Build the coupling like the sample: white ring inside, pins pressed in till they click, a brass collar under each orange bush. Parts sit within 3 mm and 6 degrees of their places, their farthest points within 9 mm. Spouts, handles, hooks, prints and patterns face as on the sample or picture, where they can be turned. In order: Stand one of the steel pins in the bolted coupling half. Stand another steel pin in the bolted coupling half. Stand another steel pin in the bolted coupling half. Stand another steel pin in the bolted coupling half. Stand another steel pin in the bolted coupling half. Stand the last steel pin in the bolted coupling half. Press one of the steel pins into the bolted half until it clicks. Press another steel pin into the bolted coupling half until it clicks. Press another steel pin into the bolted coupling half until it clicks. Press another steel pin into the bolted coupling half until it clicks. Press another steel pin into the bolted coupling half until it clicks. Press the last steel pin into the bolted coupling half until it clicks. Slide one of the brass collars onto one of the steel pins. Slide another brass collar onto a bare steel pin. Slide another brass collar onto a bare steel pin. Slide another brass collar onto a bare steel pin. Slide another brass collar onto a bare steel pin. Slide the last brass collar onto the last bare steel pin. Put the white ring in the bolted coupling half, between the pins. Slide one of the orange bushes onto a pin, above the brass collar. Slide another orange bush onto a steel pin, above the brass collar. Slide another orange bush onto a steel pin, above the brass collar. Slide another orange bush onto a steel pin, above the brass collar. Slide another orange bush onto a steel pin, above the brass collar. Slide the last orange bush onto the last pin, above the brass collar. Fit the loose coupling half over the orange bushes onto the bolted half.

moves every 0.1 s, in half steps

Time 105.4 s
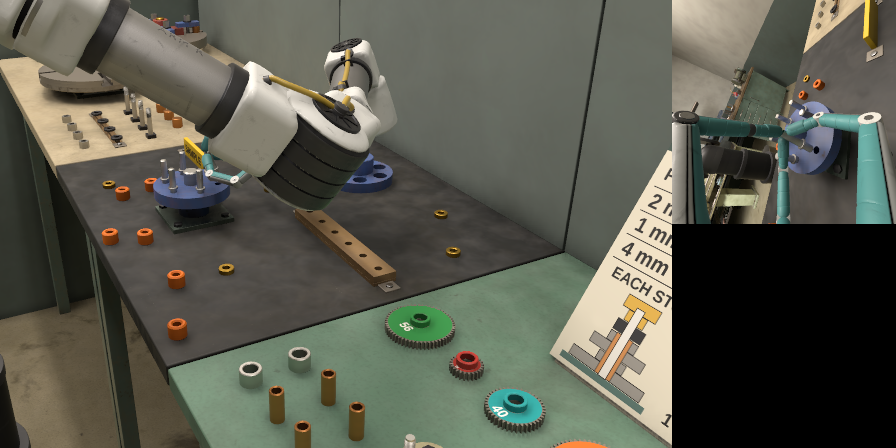C526 R447604525406532512532595496006t500491665i509505666m491504666e494564427

R497510501
R497514501
R497512501
R496508500
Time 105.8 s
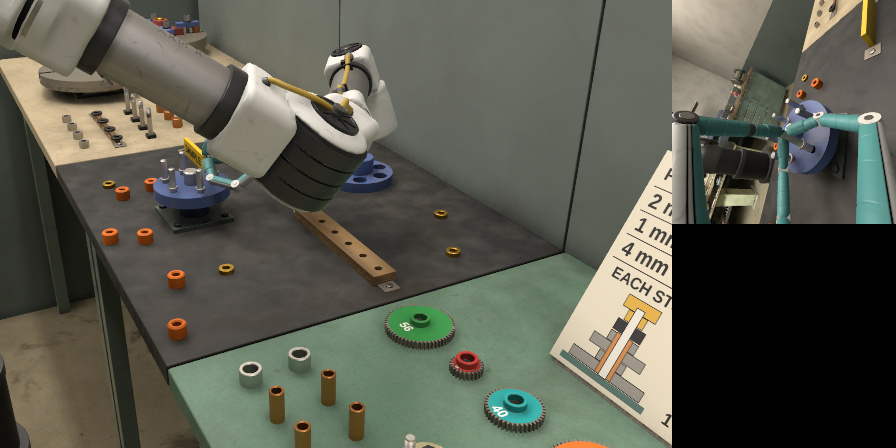C526 R447606525406532512532595496006t500491665i509505666m491504666e494565428

R496506500
R500502500i493498496
R505500498
R513500498
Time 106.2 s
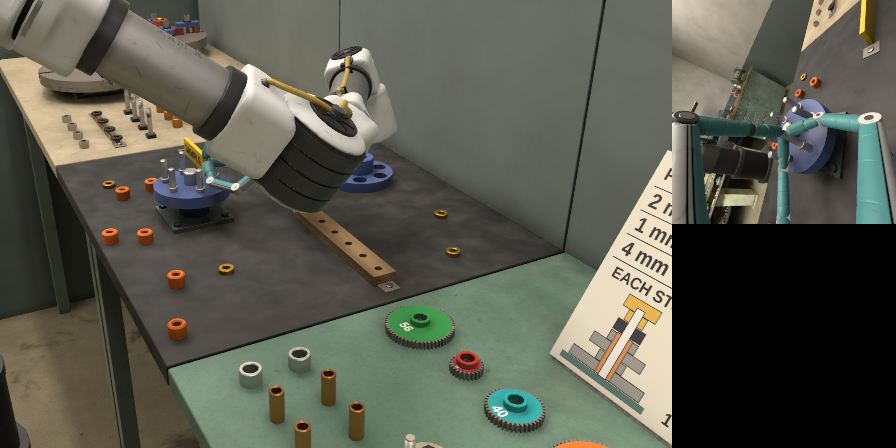C526 R447607525406532512532595496006t500491665i509505666m491504666e493565428

R518500496
R515504497
R513506498
R505510498
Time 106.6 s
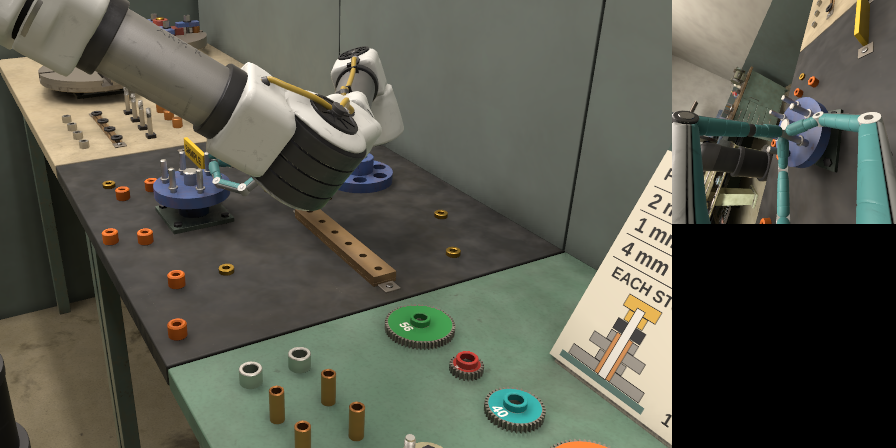C526 R449608524406532512532595496006t500491665i509504666m491504666e494564429

R503514499
hold
hold
R499506497
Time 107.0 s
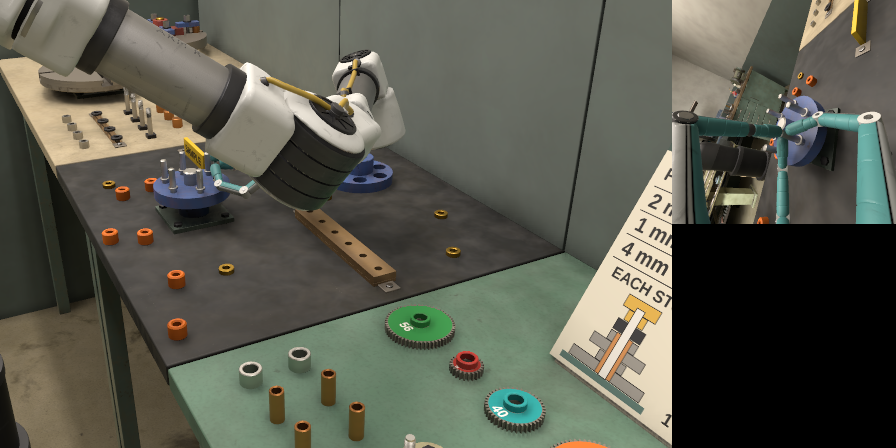C526 R450609525406532512532595496006t500491665i509504666m491503666e493565429

hold
hold
R500502496t500501500i496500498m504500498
R501498494t500501500i499500500m500500501
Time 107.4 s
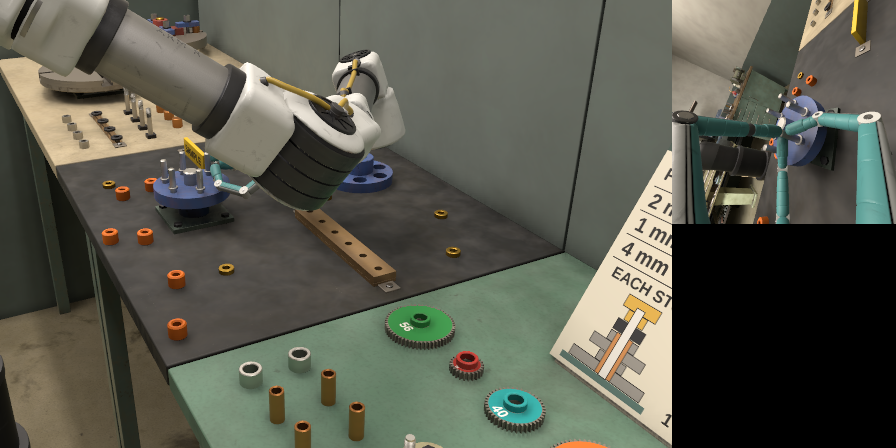C526 R450609524406532512532595496007t500490665i509504666m491503666e493565429

R500494496t500499500i501501500m499501500
R499490497t500498500i501501500m498501500
R498482499i502501499m498501499
R498472499501500498500t500500503i500502501m503501501
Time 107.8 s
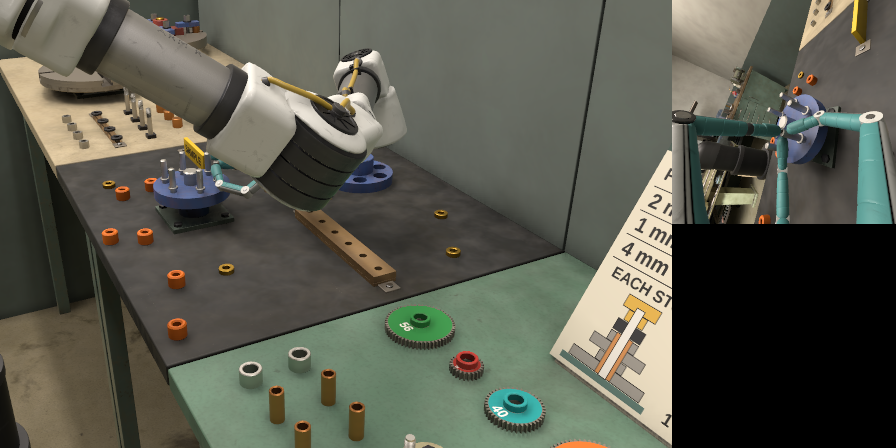C526 R450608524406532512532595496011t500488665i511505667m489504667e494564428

R498460499504498489500t500502503m505500501
R498452499507494474500t500503502i500501501
R500460500515488451500t500505500m499500500
R500472500521482429500t500505500m498501500
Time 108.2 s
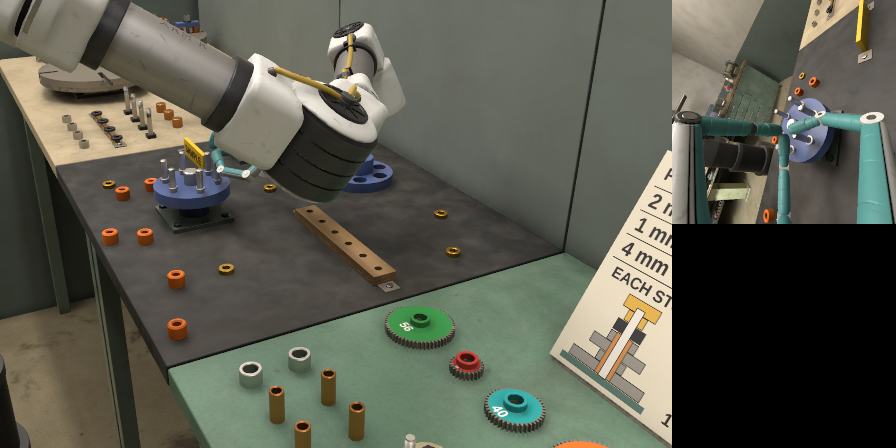C526 R451603524410542511542591500007t500492668i511506668m493504668e497560426

R499484502523474412500t500505500e537434495
R497492501523468403500t500505497i493496496m508495496
R497496501520462401500t500515488i479488486m522487485
R495498502515460401500t500501501i497499501m503498501
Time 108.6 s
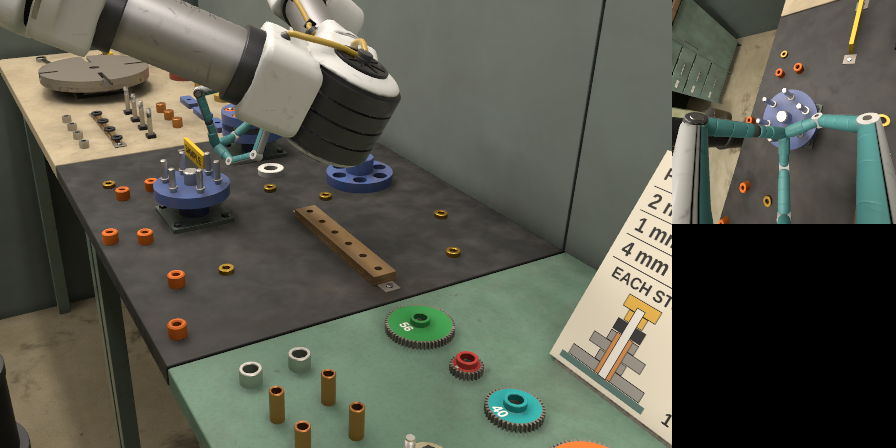C526 R453604523439579507578559519000t500498665i506504665m495504666e502551427

R495500502510456403500t500500502i498499503m502498502
R494502503505456407500t500499501
R494502503501462423500i496498500m503498499
R495500504499470440500t500503498i497498498m504498497
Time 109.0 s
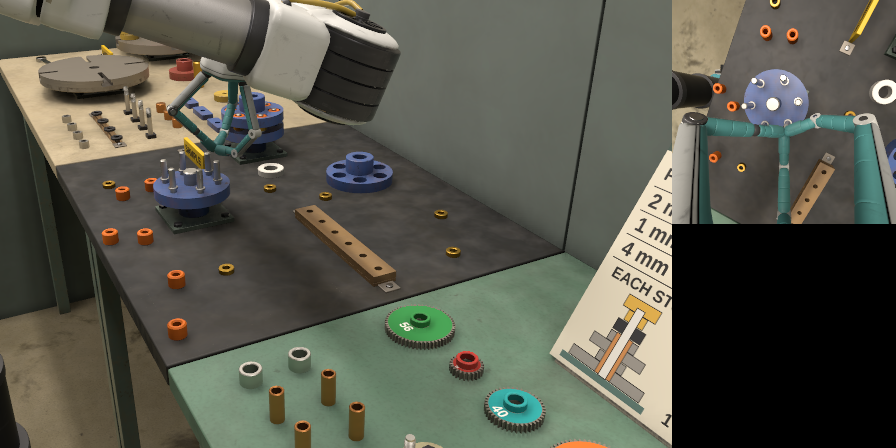C526 R456606523484599501590514541000t500495668i506503668m495503669e502544438

R497500501498482462500t500504498
hold
Rt500503498
hold
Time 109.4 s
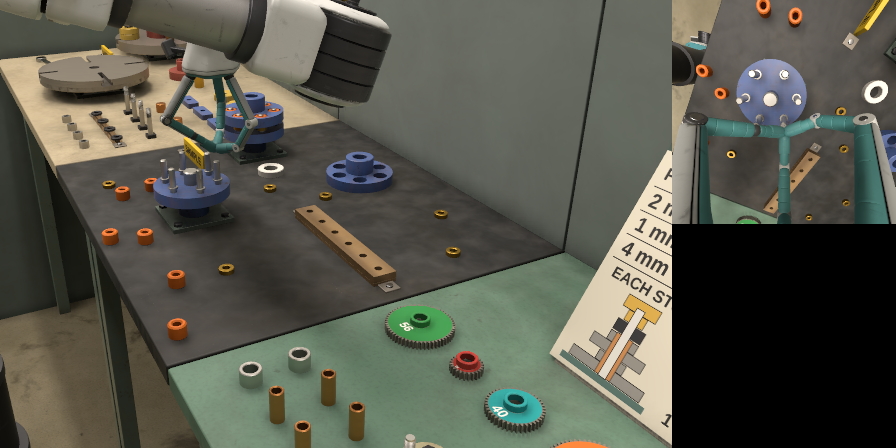C526 R457606523500600500588500548000t500496668i506503668m495504668e501543444

hold
hold
Ri497499498m503498498
hold
R496500500
Rt500502498m503499498
Ri498499499
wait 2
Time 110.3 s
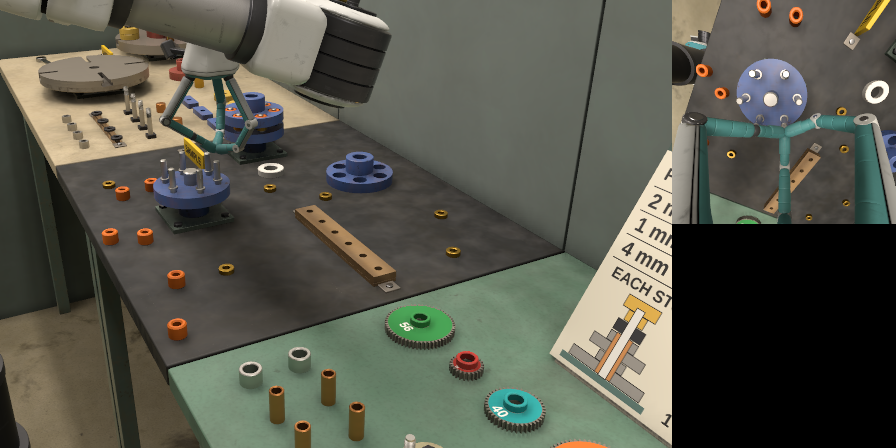C526 R457606523500600500588500548000t500496667i506504667m495504668e501543444

R498512499
R498526499
R498542499
R497548501
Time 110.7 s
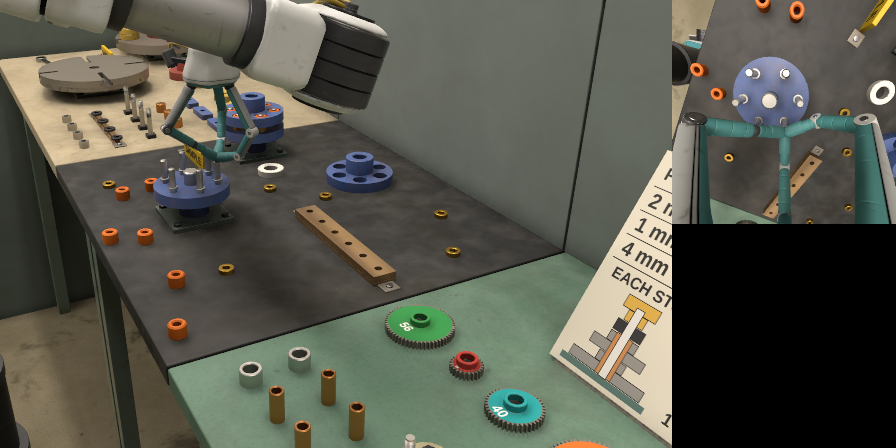C526 R457610523500600500588500548000t500496667i506504667m495504668e500545444

R497550501
R496552498t500506497i492495496m508494496
R498544499t500517489i480488486m521487485
R498538499t500525481i469482475m531481474
